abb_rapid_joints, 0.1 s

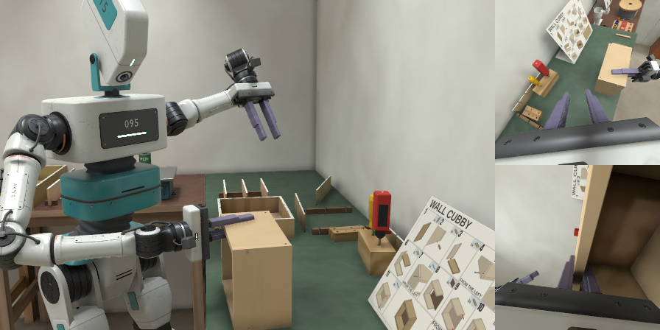R joints 36 35 -58 98 -40 17 -1, 518 53 192, 39 92 1, -1 2 -100, 15. L joints 132 74 -96 127 -82 84 40, 432 267 383, 56 -15 -82, -26 -97 0, 40. Torso joints 387. Base. Camera 1258 -880 577, -61 77 -20, 79 62 -2
T_ROB_R: MoveAbsJ [35.7,35.0,-58.3,97.6,-39.8,16.7,-1.2], vmax, fine, tool0;
T_ROB_R: g_MoveTo 14.8;
T_ROB_L: MoveAbsJ [132.4,74.0,-95.5,127.2,-81.5,83.6,40.4], vmax, fine, tool0;
T_ROB_L: g_MoveTo 39.6;
Set_torso [387.5];
Set_base [0.0,0.0,0.0];

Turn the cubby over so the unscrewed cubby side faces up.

T_ROB_R: MoveAbsJ [35.8,35.1,-56.2,97.1,-37.2,18.4,0.5], vmax, fine, tool0;
T_ROB_R: g_MoveTo 0.0;
T_ROB_L: MoveAbsJ [132.5,74.1,-95.5,127.3,-81.5,83.6,40.4], vmax, fine, tool0;
